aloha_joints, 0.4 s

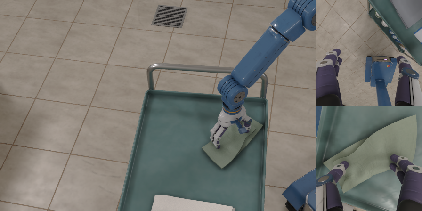R joints 133 5 82 -4 -50 6, 604 -259 832, -2 0 -100, 99 -12 -2, 98, tips 0 -58 146, 12 57 147, -12 57 147. L joints 124 0 66 0 -57 90, 658 225 826, 0 0 -100, 0 -100 0, 126, tips 0 75 145, 12 -74 147, -12 -74 147. Torso joints 599. Camera 1274 558 2261, -29 -57 -77, -85 52 -7
[2.164, 0.000, 1.155, 0.000, -0.993, 1.571, 1.00, 0.000, 0.075, 0.145, 0.012, -0.074, 0.147, -0.012, -0.074, 0.147, 2.316, 0.090, 1.438, -0.075, -0.880, 0.101, 0.78, 0.000, -0.058, 0.146, 0.012, 0.057, 0.147, -0.012, 0.057, 0.147, 0.599]

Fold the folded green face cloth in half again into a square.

[2.161, -0.001, 1.149, 0.000, -0.997, 1.571, 1.00, 0.000, 0.075, 0.145, 0.012, -0.074, 0.147, -0.012, -0.074, 0.147, 2.295, 0.090, 1.404, -0.071, -0.899, 0.097, 0.92, 0.000, -0.067, 0.145, 0.012, 0.067, 0.146, -0.012, 0.067, 0.146, 0.599]
